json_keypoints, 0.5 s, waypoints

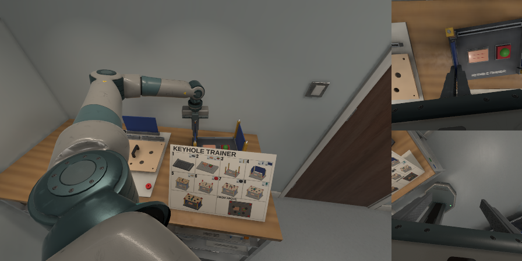R 467 -233 502, 0 0 -100, 0 -100 0, 128. L 536 530 151, 0 0 -100, 73 -68 0, 4. Base. Head 47 41. Camera 112 64 722, 51 56 -66, 74 -68 0
{"right": {"points": [467.0, -233.2, 622.0, 466.8, -158.9, 502.1, 466.7, -306.9, 501.8]}, "left": {"points": [536.3, 529.9, 271.1, 544.5, 521.9, 151.0, 526.9, 538.3, 151.2]}, "base": [0.0, 0.0, 0.000], "head": [0.828, 0.715]}

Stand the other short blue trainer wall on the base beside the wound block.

{"right": {"points": [466.6, -233.3, 622.0, 466.6, -158.9, 502.3, 466.6, -306.9, 501.8]}, "left": {"points": [536.9, 529.4, 266.2, 550.7, 516.8, 146.1, 522.1, 543.3, 146.3]}}
